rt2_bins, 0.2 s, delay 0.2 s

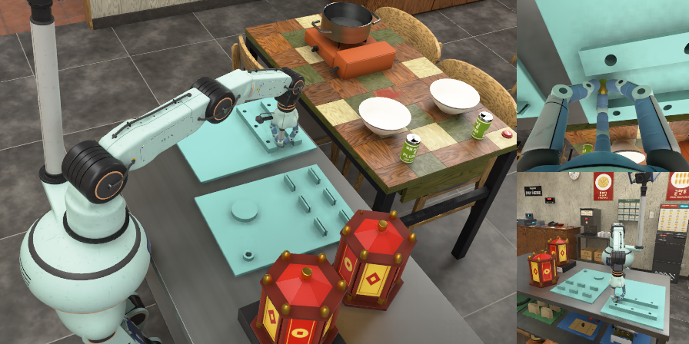R 671 219 854, 2 1 -100, 63 77 2, 12, tips 0 -13 146, 11 7 146, -13 7 146. Base. Camera -221 -1066 2186, 39 61 -69, 88 -47 8

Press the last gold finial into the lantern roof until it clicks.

0 128 126 152 128 128 128 255 128 128 128 128 128 128 128 129 128 128 128 128
